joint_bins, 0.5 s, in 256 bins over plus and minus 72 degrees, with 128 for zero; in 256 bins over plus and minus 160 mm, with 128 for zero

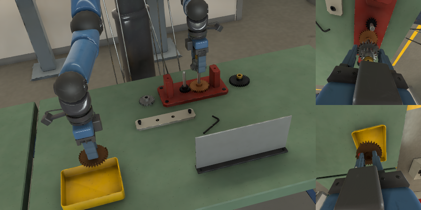R joints 27 41 54 0 -96 -100, 601 -485 151, 0 0 -100, 95 -30 0, 25. L joints -31 1 110 0 -111 -77, 386 35 124, 1 0 -100, -95 30 -1, 63. Torso joints 845. Base. Camera 1275 -585 807, -70 34 -63, 50 86 -10

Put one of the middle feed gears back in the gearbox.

128 128 128 128 128 128 42 129 127 122 129 134 127 143 128 128 128 128
